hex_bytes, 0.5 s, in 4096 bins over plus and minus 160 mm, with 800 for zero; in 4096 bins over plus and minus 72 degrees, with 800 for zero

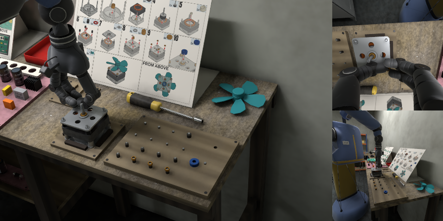R -275 704 948, 0 100 0, -83 0 56, 0, tips 0 -11 159, 15 0 156, -15 13 161. Camera 766, -5 62 79, 100 7 0

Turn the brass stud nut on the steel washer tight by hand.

7FD80D7FD7FB7FB895FF480070B8A1800868830800919891
